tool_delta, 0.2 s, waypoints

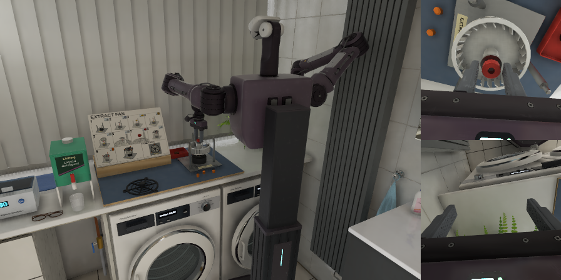R 472 424 1513, 0 100 0, -93 0 -37, 110. L -70 568 1565, 0 100 0, -64 0 77, 37. Base. Camera 739, 0 34 94, 100 0 0

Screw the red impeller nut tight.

R500500500 L500500501500500445500 B500500500
